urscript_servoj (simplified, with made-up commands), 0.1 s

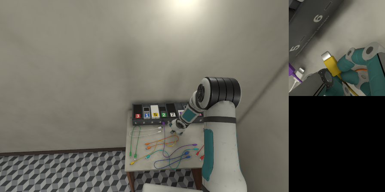R joints -2 47 114 -51 -4 -125, 610 28 47, 37 6 -93, -93 6 -36, 20, tips 0 28 99, 14 -5 133, 9 10 132, -9 10 132, -15 -5 133. Torso joints 790. Base. Camera 24 196 922, 72 8 -69, 11 -99 0
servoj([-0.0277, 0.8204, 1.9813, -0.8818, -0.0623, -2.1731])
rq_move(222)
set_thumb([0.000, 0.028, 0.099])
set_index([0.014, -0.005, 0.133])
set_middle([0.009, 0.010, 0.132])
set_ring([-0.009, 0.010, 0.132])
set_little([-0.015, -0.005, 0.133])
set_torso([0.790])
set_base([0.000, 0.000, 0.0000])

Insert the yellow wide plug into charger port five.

servoj([-0.0317, 0.8746, 1.9193, -0.9344, -0.1241, -2.2585])
rq_move(246)
set_thumb([0.000, 0.028, 0.100])
set_index([0.009, -0.002, 0.130])
set_middle([0.004, 0.007, 0.128])
set_ring([-0.004, 0.007, 0.128])
set_little([-0.009, -0.002, 0.129])
set_base([0.000, 0.000, 0.0001])
